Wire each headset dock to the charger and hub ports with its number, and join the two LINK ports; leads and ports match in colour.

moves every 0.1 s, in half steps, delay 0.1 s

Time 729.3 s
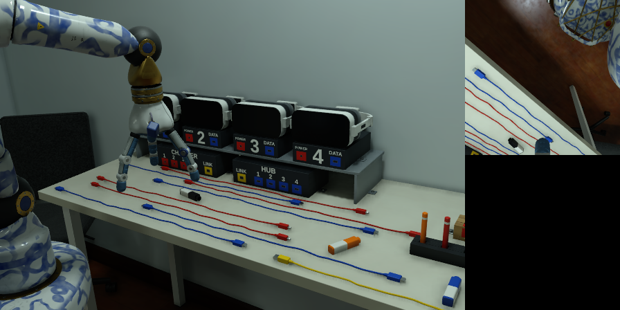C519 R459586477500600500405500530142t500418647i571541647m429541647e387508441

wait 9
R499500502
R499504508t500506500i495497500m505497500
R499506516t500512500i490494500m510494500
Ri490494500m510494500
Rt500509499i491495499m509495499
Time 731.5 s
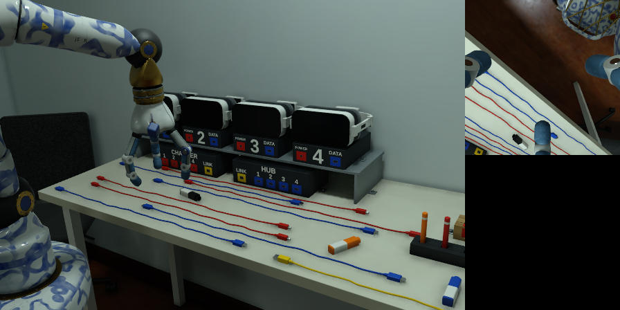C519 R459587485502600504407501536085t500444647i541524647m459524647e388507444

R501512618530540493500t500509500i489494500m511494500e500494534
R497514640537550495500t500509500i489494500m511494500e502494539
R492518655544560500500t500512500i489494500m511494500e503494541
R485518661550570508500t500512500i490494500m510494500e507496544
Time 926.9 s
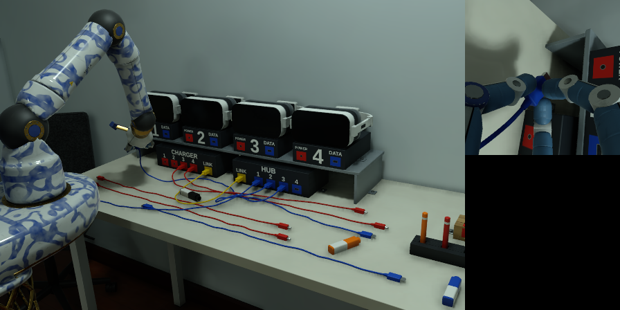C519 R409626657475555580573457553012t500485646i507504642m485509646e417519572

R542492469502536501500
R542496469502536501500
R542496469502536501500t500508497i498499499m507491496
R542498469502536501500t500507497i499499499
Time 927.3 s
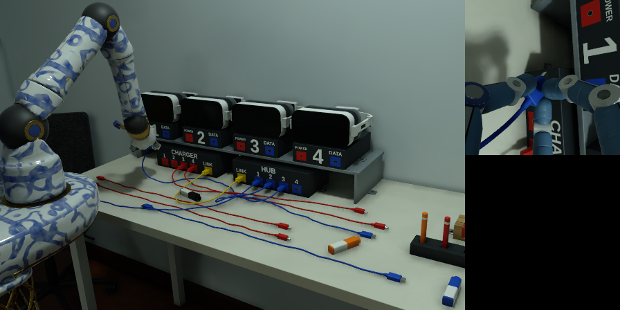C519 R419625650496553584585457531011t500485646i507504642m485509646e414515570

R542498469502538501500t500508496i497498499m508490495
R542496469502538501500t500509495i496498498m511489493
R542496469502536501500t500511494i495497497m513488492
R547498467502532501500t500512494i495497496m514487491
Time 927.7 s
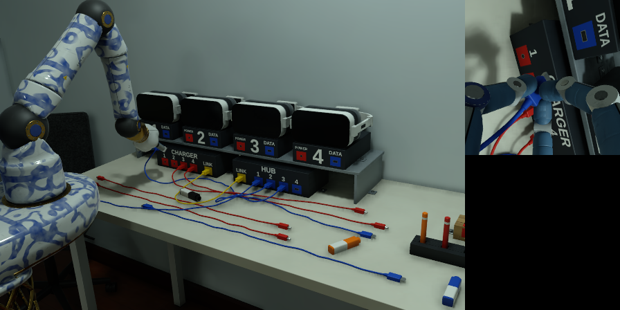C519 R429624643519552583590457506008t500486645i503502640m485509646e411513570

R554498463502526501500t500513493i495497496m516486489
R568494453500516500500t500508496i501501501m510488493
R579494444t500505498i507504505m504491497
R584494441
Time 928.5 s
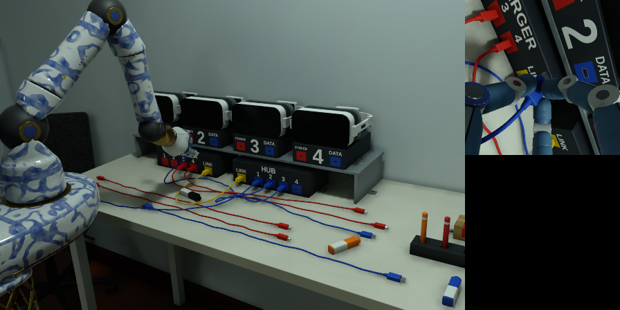C519 R463622620530551580590457494011t500485646i507504643m484509647e425512555

R586494442e535508457
R587494440e535510459
R587494440e533512458
R587492440e532514460
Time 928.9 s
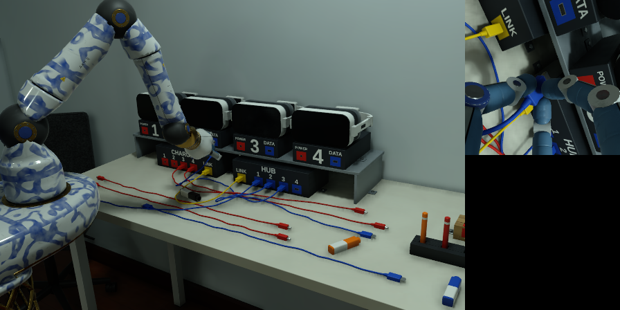C519 R482621607530552580590457494011t500485646i507504643m484509647e433514546

R586492442e530516466
R587490440e530520468
R586490444e528522471
R589492460
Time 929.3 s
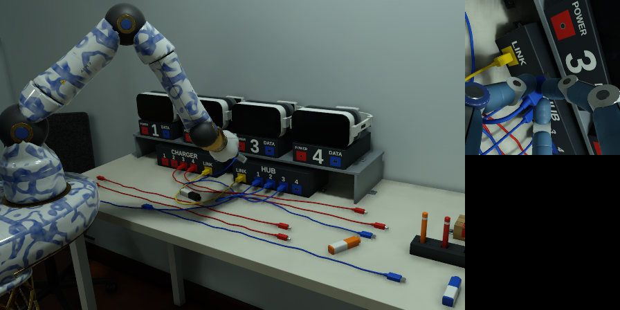C519 R501619594530552580590457495011t500485646i507504643m484508647e439518538

R587498480502502501500
R570504510i499499499m508492495
R549510531t500508496i497498498m510491494
R527508528t500510495i496497497m512490492
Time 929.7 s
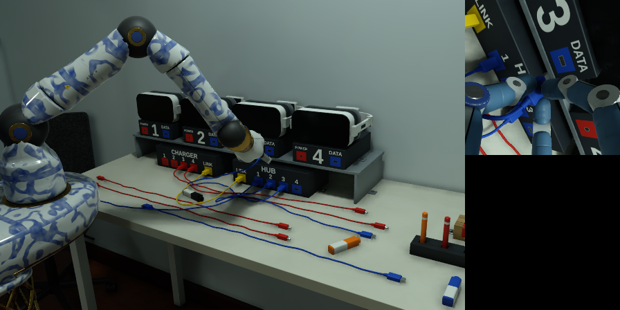C519 R516620595529551581590458494011t500485646i506503642m484508647e445526538

R507502511t500511495i495497497m514489492
Rt500509496i498499499m511490493
Rt500505498i504502503m505492497
Ri505503503
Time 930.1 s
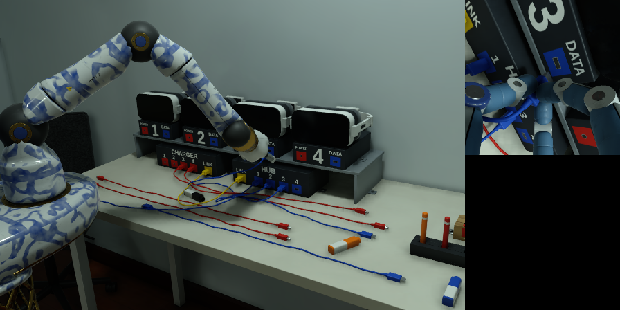C519 R517621596530551580590457494008t500486646i503502640m485509646e445527539

hold
hold
R501498509496498501500
R502496513493498502500
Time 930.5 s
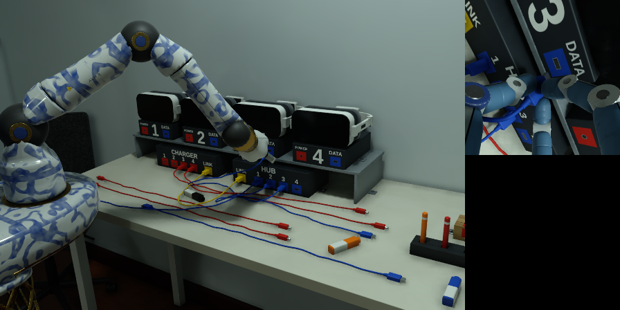C519 R517620597529552580590457495012t500485646i507504643m484508647e445527540

R501496515493498502500
R503496516491498503500
R503498516491498503500m507493496
R501496515493498502500
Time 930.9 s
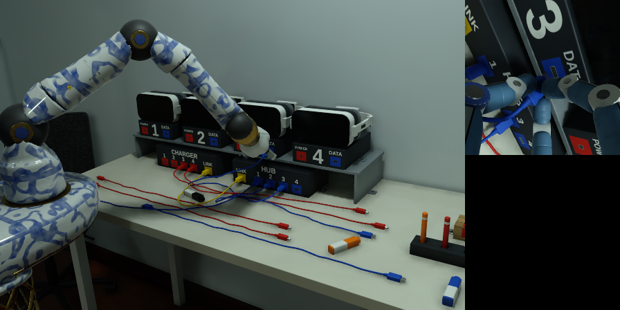C519 R518620601527558577591459499012t500485646i507504643m484508647e444526543

R503498509496498501500
R507500504
R510500503
R510498503
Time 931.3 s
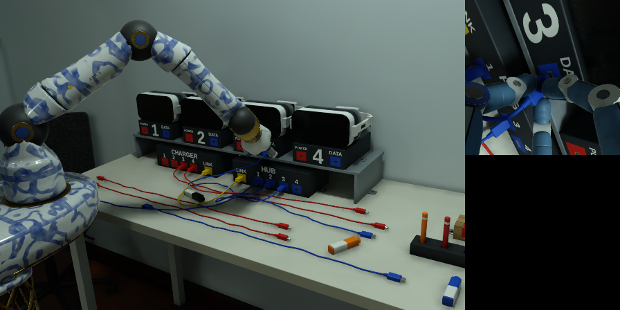C519 R519620602526559576591459500012t500485646i507504643m484508647e444527544

R510498503
R510500503500502500500
R504502508500512500500t500507497i499499499m508493495
R498502512500524500500t500509496i497498498m510492494
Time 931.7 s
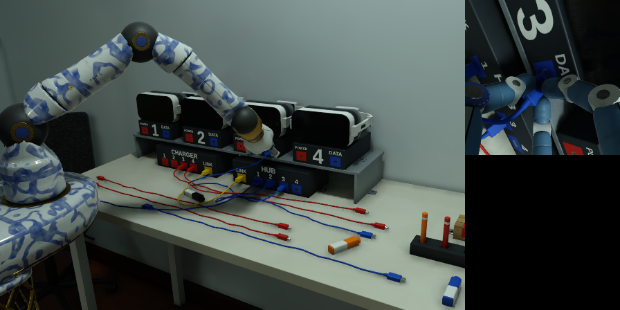C519 R521620603529560575591460497012t500484646i507504643m485508646e444527545

R494502513500528500500t500511495i495497497m511491493
R493502515500528500500t500512494i494497497m512490493
R495504515500530500500t500513493i494497496m514489491
R495504515500528500500t500514492i494497496m515487490
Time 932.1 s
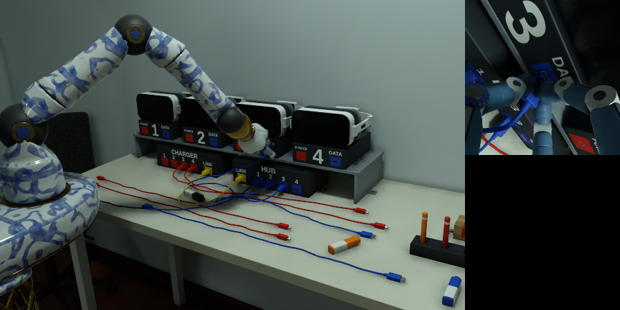C519 R520620604544560567589460478006t500486645i502501639m486509646e439522547

R496504513500516500500t500513493i496498497
Rt500512494i498499499
hold
hold
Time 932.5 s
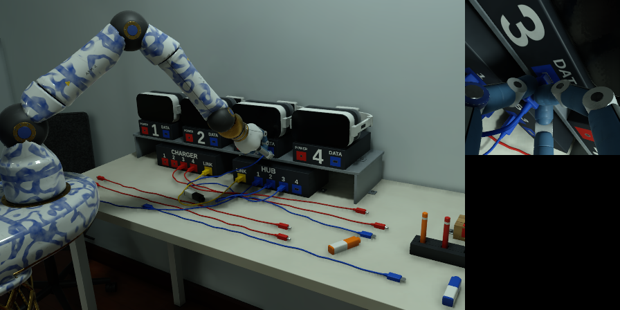C519 R519621604549560563587460471005t500486645i500500638m486510645e437521549

R503500511t500516492i494496496m519482487
R504500514t500517491i493496494m520482485
R505500516m520481485
R505500518
hold
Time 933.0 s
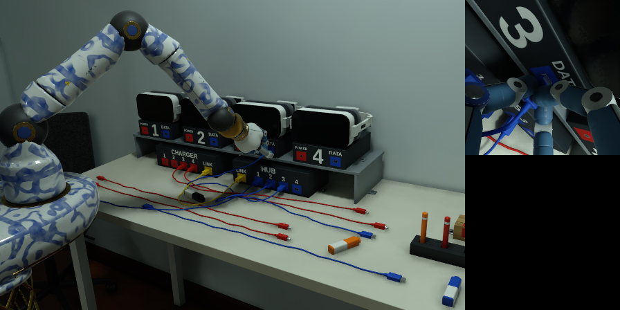C519 R519620605549560563587460471006t500486645i498499636m486509645e437521549

R504500514503500499500i497498498
hold
R504502514t500518490i498499500
hold
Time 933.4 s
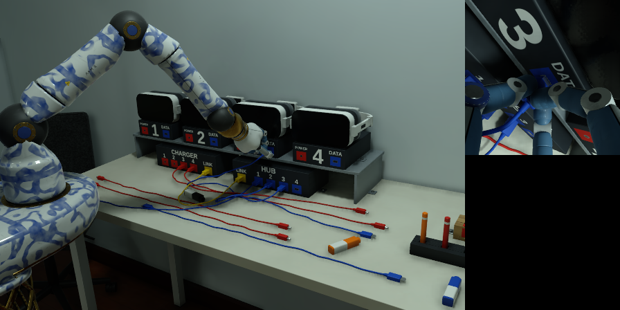C519 R519620605549560563587460471007t500486645i497499635m486508645e437521550

R505502512
R501502509
R498502506t500511494i499499500m513489492
Rt500502499i499500500m502498499
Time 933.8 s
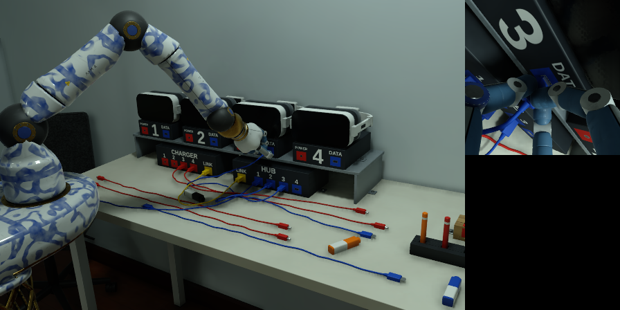C519 R519620605549560563587460471007t500486645i497499636m486508645e437521549

Rt500499500i500500499m499500500
Rt500498500i501501500m499500500
R501502504t500498500i503501501m499500500
Rt500497500i504502501m499500500
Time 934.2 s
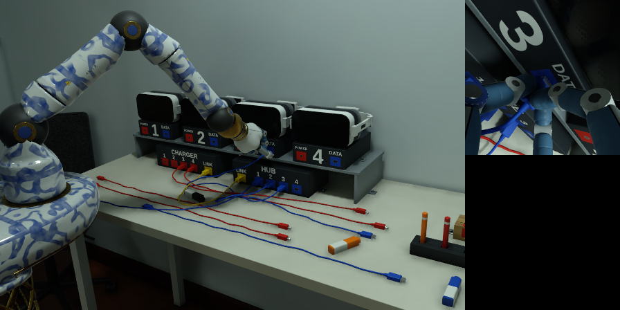C519 R519620605549559564587460471010t500484645i497499635m483510646e437521550

Ri504502501m498500499
Ri502501500
hold
hold
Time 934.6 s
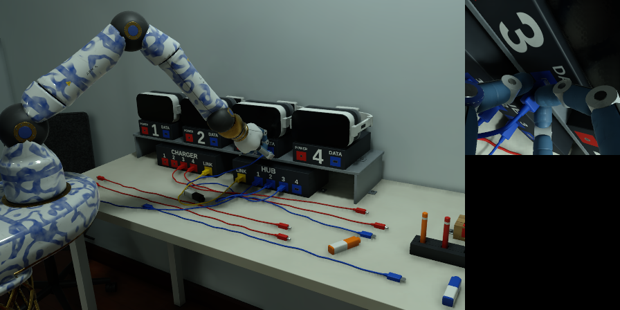C519 R519621605549559564587460471012t500481645i501501636m481511645e437521550

hold
R497498497
R495498490
R493498483500498500500
R490498480503496499500i502501501
R488498479503496499500t500498501i510506506m501500501
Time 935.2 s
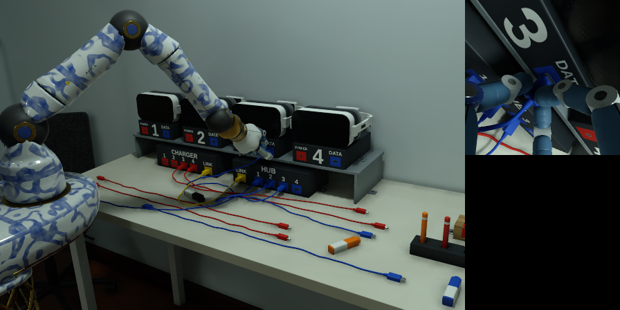C519 R518620603549559565587460472012t500481645i501501636m481511645e437520548

R488500479503496499500t500497501i514508508m500500501
R488500477503496499500t500497501i514508508
R490500480i510506506
R495498490500498500500i507503503
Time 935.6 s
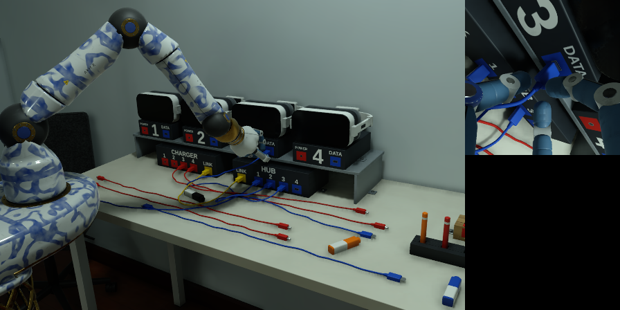C519 R515620598548557567587459473024t500479646i514508644m481511646e437519546

Rt500499500
hold
R500500500i501501500
R499502502t500503500i498499500m503499500
R504506508t500503499i496498499m503498499
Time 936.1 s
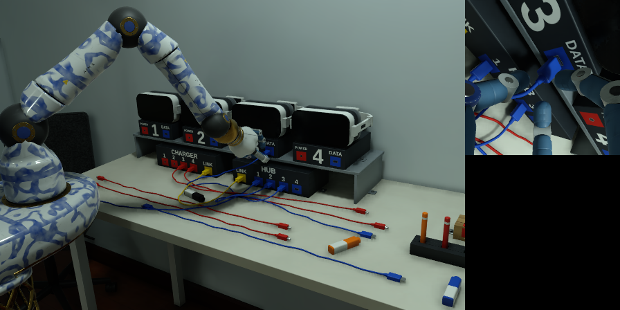C519 R515620597547557567587459474028t500478646i519511646m481511646e437519545

R506508513t500500501i499500500m500500501
R506510513t500501500i499499500m501500500
R505508510t500504499i495497498m506497498
Rt500501500i500500501m501500500
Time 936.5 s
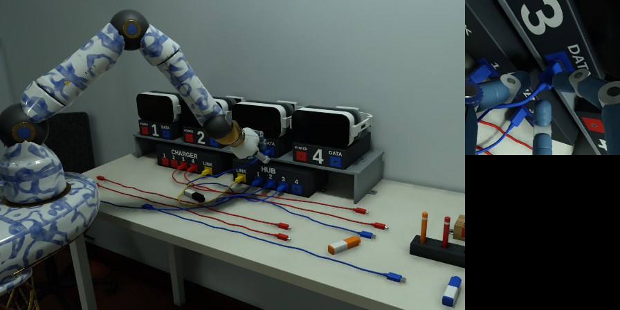C519 R516622600547557567587459474024t500480646i517510646m483510646e439521547

Rt500504499i495497498m505497498
Rt500499501i501501501m499501501
Rt500503501i497498501m502499501
Rt500503501
Rt500505500i497498501m503498501
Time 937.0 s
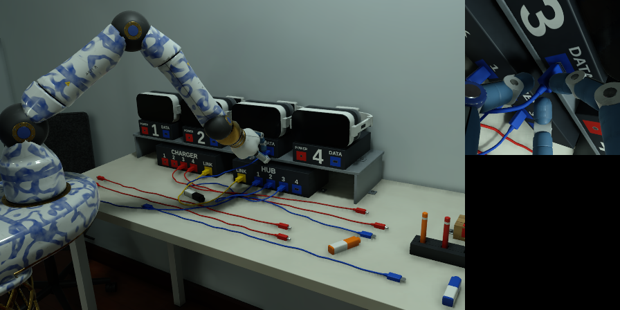C519 R516622600547557567587459474017t500483647i514508646m486508646e439521547

Rt500505500i495497500m504498500
Rt500505500i495497500m504497500
Rt500505500i495497500m504497500
Rt500505500i499500499m504497500
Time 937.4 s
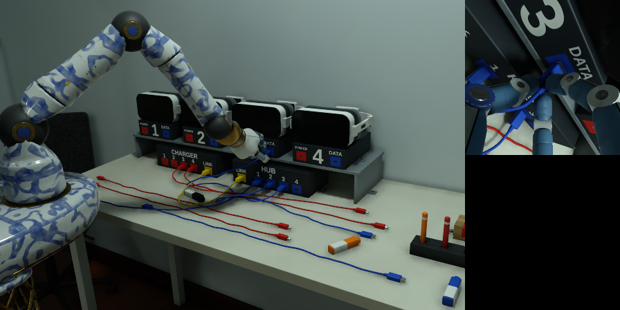C519 R516622600547557567587459474007t500489647i510505647m490506647e439521547

Rt500503499i496498498m503498499
Rt500508496i490494494m509495495
Rt500510495i487493494m512493493
R501500503i488493494
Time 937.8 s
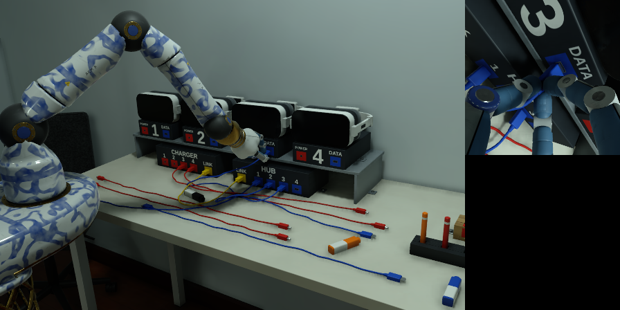C519 R516622600547557567587459474004t500490647i507504646m490506647e439521547

R503502505t500507497i492495496m509495495
R504498508
R505492510
R507490511
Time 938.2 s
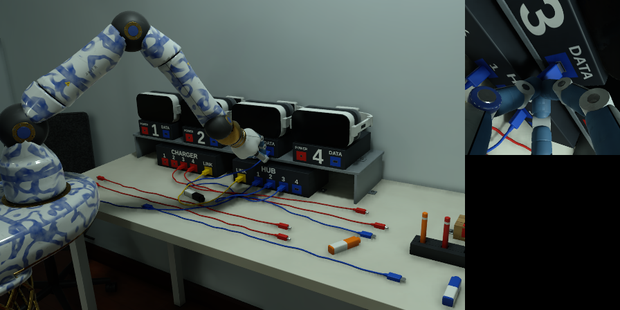C519 R516622600547558567587459474000t500491647i504503645m490504647e439521547

R508490513
R510492516
R511496518
hold
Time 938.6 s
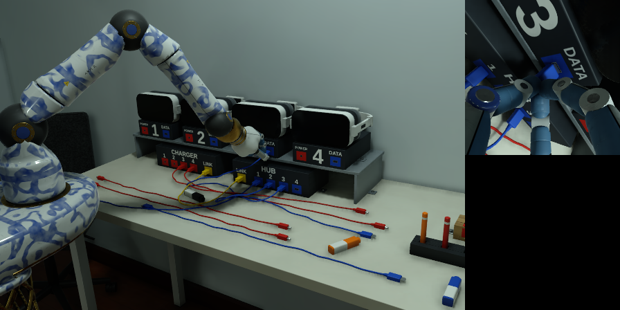C519 R517621600547558567588460474001t500490647i504502645m490503647e438521546

hold
hold
R511496518
R513496519
R514496521
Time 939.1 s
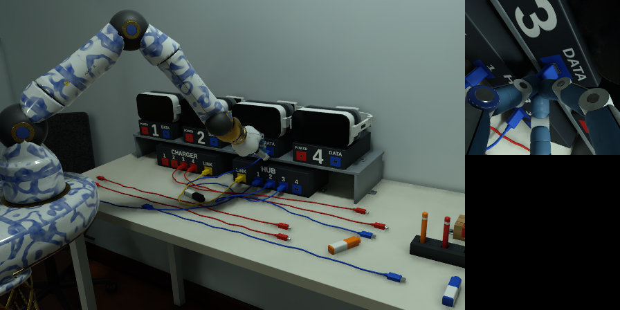C519 R517621601547558566588460474001t500489648i503502645m489503647e438520546

R513496523
hold
hold
hold
R506500508
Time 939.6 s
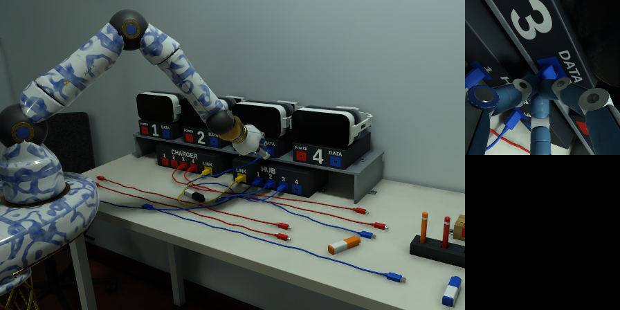C519 R517620601547558566588460474001t500489648i503502645m489503647e438520547

R503500499
Rt500505497i500500499m506499497
R502500501t500497499i507503501m500502499
Rt500493499i511506501m495505499
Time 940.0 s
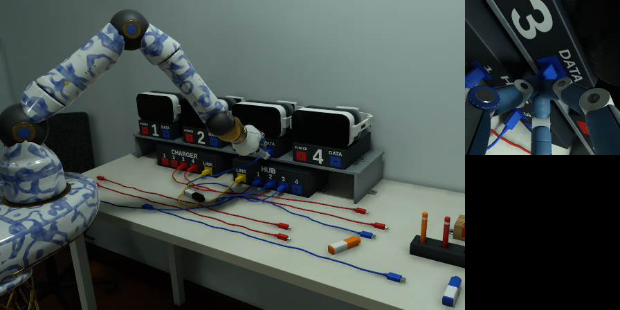C519 R517620601547558567588459474002t500490647i505503645m490504647e438520546

Rt500492500i511506502m494505500
Rt500492500m494505500
Rt500497501m497502501
Rt500499500
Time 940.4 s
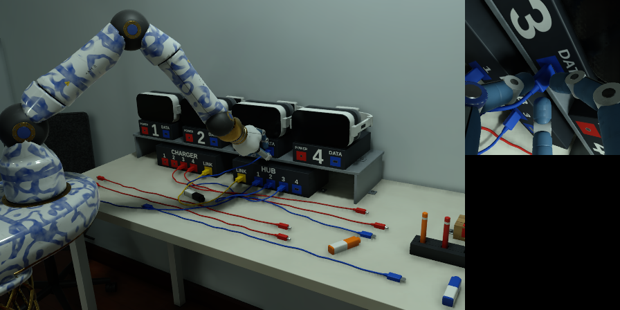C519 R517620601547557567587459474021t500482647i515509647m484509647e438520546

Rt500499500i502501500m499501500
R497498495
R493496489
R491492489
R490490486t500497500i503502500m497501500
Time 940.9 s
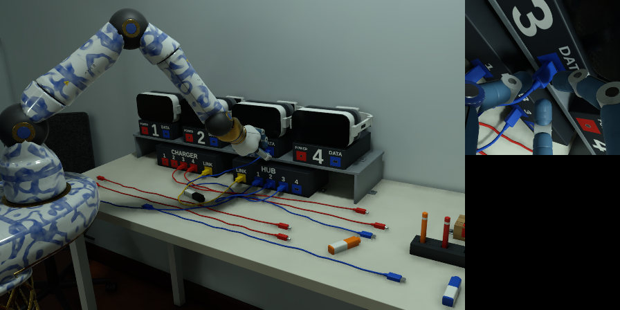C519 R516619599547557567587459474023t500481646i517510647m484510646e438519545

R477486467t500495500i504502500m496502500
R461478445500498500500i504502500e475466479
R446474432500486500500e477464467
R437474435500474500500
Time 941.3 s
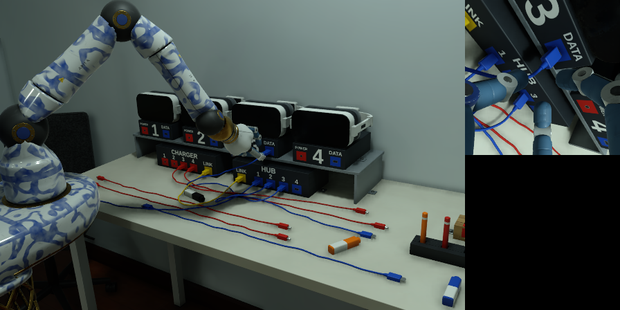C519 R508615589545557569588459477031t500476646i520512647m480512646e433512541

R425484471500466500500
R415498514500462500500
R409504540500460500500
R409502546501460503500
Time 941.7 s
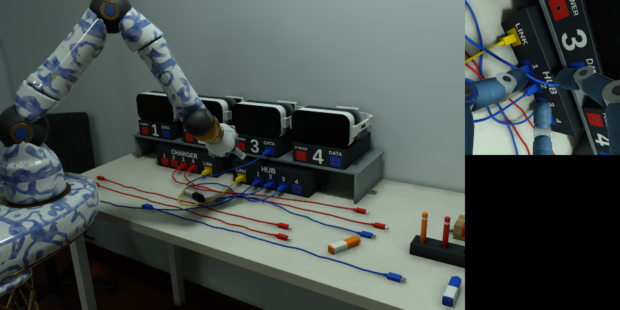C519 R491613589526557578591458500032t500476646i521512647m480512646e430508537

R409502546501462503500
R411502547500462500500
R409502548500460500500
R409502546500462500500
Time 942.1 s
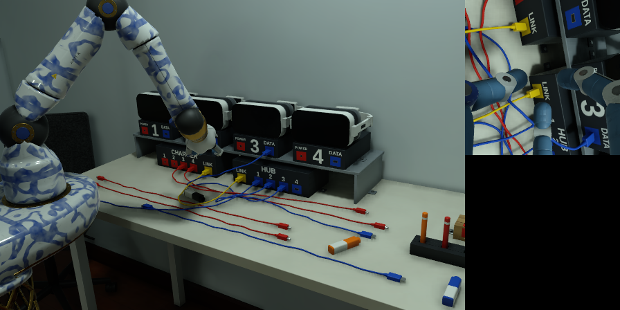C519 R470614599503557582587458526032t500476646i521512647m480512646e428507540

R409502546499462502500
R411500547499462502500
R414500545502462501500
R411502547502462501500
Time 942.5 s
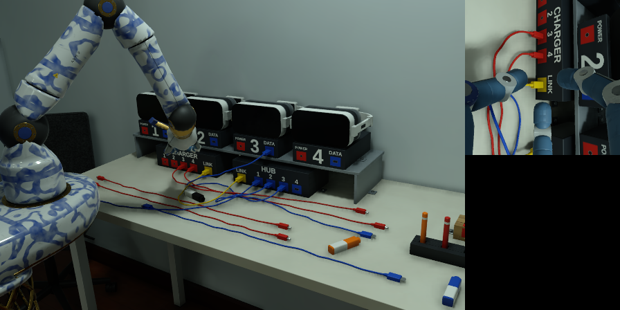C519 R450614609480557580577459549032t500476646i521512647m480512646e425507545

R411502547500462500500
R411500547500462500500
R412500545500464500500
R411502547499462502500
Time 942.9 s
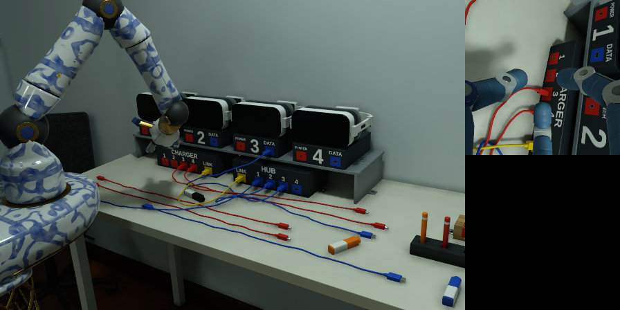C519 R429614619459557571560458568032t500476646i521512647m480512646e422508552

R411504547499462502500
R413508547502464501500
R416518546502464501500
R418532545500464500500
